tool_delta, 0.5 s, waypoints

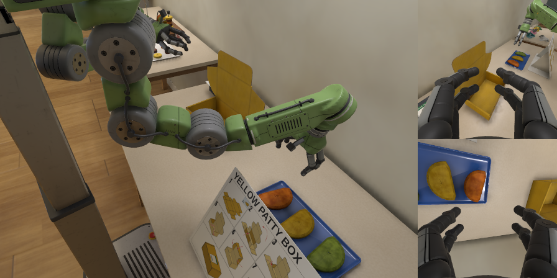R 267 598 627, -10 95 31, -57 -30 76, 95, tips 18 -55 147, 18 56 146, -18 56 147, -18 -56 147. L -102 446 1104, 84 38 -40, -43 0 -90, 30, tips 18 23 147, 18 -23 146, -18 -23 147, -18 23 147. Base. Camera 1618, 0 65 76, 100 0 0

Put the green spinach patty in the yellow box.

R539314503520517503501t500500500i500500501m500500500r500500500 L501501500500500500500t500500500i500500500m500499501r500500499 B500500500
